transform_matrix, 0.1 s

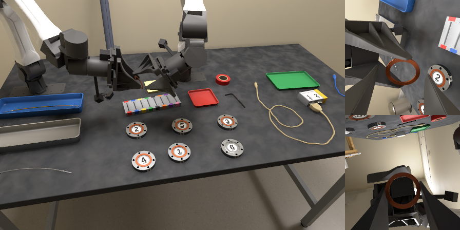R 286 83 972, 0 98 -18, -100 0 0, 47. L 284 102 979, 8 -85 -52, 0 52 -85, 66. Camera 908 60 1393, -72 17 -67, 20 98 4
right matrix: 0.000 -1.000 0.003 0.286 -0.177 0.003 0.984 0.083 -0.984 -0.001 -0.177 0.972; gripper: 0.047
left matrix: -0.997 -0.005 0.081 0.284 -0.071 0.523 -0.849 0.102 -0.038 -0.852 -0.522 0.979; gripper: 0.066

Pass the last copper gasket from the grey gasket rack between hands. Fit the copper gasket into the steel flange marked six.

right matrix: 0.000 -1.000 0.003 0.286 -0.179 0.003 0.984 0.083 -0.984 0.000 -0.179 0.972; gripper: 0.046
left matrix: -0.997 -0.002 0.080 0.285 -0.070 0.521 -0.850 0.099 -0.041 -0.853 -0.520 0.977
